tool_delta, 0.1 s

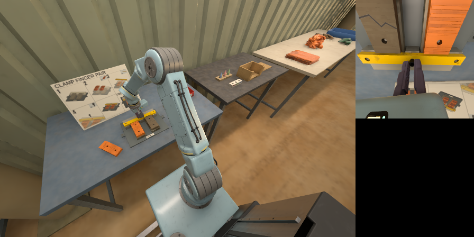R -252 567 514, 1 100 -1, -68 0 -74, 10. Base. Camera 635, 0 76 66, 100 0 0

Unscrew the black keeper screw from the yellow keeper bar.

R503500501500501443490 B500500500
